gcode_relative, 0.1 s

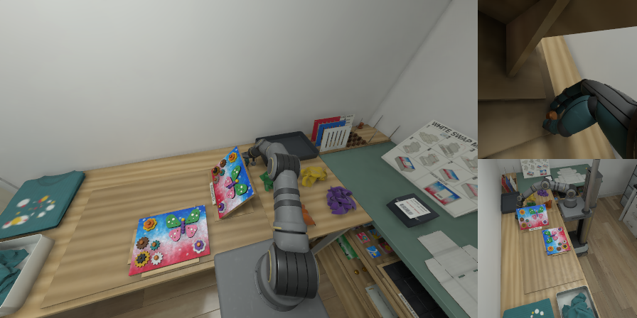R 638 -49 25, 0 0 -100, 74 68 0, 21, tips 13 22 104, 18 56 106, 3 56 105. Base. Camera 18 138 749, 67 -17 -72, -25 -97 0

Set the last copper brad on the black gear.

G91 G1 X0.0 Y0.0 Z0.0 A0.0 B0.0 C0.0 S16.9
M100 (thumb) -0.1 3.3 -0.1
M100 (index) 0.0 -4.2 0.0
M100 (middle) 0.0 -2.9 0.0
